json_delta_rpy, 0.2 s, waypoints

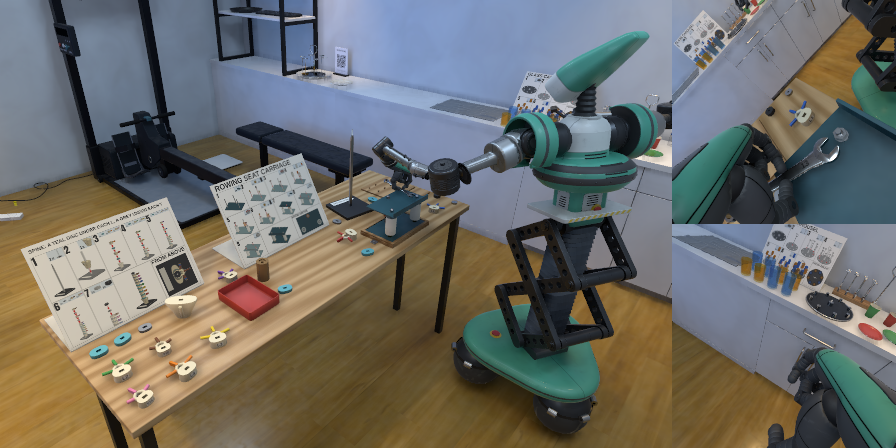R 547 -363 169, 27 22 -94, 64 -77 1, 34, tips 16 13 110, 15 80 110, 6 44 74, -10 40 66, -21 39 60. L 392 484 122, 0 4 -100, -31 95 3, 3, tips 18 -33 107, 18 -58 108, 7 -45 62, -10 -43 56, -22 -42 51. Base. Camera -1167 1261 940, 83 -27 -49, -30 -95 1

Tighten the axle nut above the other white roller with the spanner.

{"right": {"position": {"x": 0.2, "y": -0.4, "z": -0.4}, "grip": 0.36, "thumb": {"thumb_x": 0.0, "thumb_y": 0.1, "thumb_z": 0.0}, "index": {"index_x": -0.1, "index_y": -0.1, "index_z": -0.1}, "middle": {"middle_x": 0.2, "middle_y": -0.1, "middle_z": 0.4}, "ring": {"ring_x": -0.1, "ring_y": 0.1, "ring_z": -0.7}, "little": {"little_x": -0.4, "little_y": -0.1, "little_z": -0.6}}, "left": {"position": {"x": -10.1, "y": -5.2, "z": 6.0}, "rotation": {"roll": 0.1, "pitch": -1.1, "yaw": 0.4}, "grip": 0.01, "thumb": {"thumb_x": 0.8, "thumb_y": -7.1, "thumb_z": -3.3}, "index": {"index_x": 1.0, "index_y": 6.6, "index_z": -3.5}, "middle": {"middle_x": 0.0, "middle_y": 0.9, "middle_z": 0.8}, "ring": {"ring_x": -0.1, "ring_y": -0.3, "ring_z": -0.1}, "little": {"little_x": 0.8, "little_y": 1.0, "little_z": 0.9}}, "base": {"forward": -0.2, "left": -0.2, "turn_left": 0.0}}
